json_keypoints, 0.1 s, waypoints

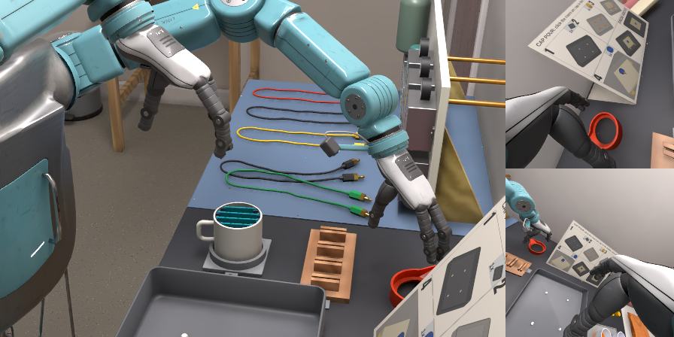R 459 44 363, 0 0 -100, 100 0 0, 96, tips 15 -12 123, 21 106 124, 4 106 125. L 679 311 114, -2 0 -100, -95 31 2, 96, tips 15 12 123, 21 -106 124, 4 -106 125. Base. Camera 935 -632 788, -42 76 -50, 87 49 0
{"right": {"points": [459.2, 44.1, 483.3, 401.3, 44.1, 363.3, 517.3, 44.0, 363.4], "thumb": [15.0, -12.0, 123.1], "index": [21.2, 105.6, 124.3], "middle": [4.0, 106.3, 125.3]}, "left": {"points": [680.5, 310.8, 234.4, 623.6, 329.2, 115.3, 733.8, 293.2, 113.5], "thumb": [14.9, 11.9, 122.7], "index": [21.2, -105.7, 124.1], "middle": [3.7, -106.1, 125.4]}, "base": [0.0, 0.0, 0.000]}

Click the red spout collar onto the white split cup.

{"right": {"points": [459.2, 44.0, 483.3, 401.2, 44.0, 363.4, 517.2, 43.9, 363.3]}, "left": {"points": [712.5, 316.8, 232.5, 655.9, 328.9, 112.4, 769.3, 304.5, 112.5], "thumb": [15.0, 12.1, 122.6], "index": [21.1, -105.7, 124.1], "middle": [3.7, -106.3, 125.4]}, "base": [-0.6, 0.0, 0.000]}
